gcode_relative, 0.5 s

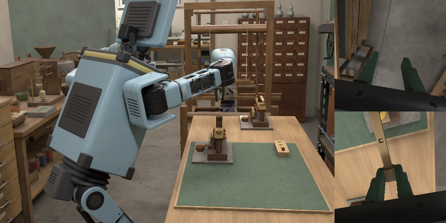R 594 -48 222, -2 -2 -100, -71 70 0, 19. L 428 349 262, 0 1 -100, -71 70 0, 41. Base. Camera -843 -1541 671, 58 78 -24, 80 -60 -3

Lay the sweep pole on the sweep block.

T1 G91 G1 X1.5 Y2.5 Z-31.6 A0.0 B-0.1 C0.5 S0.0
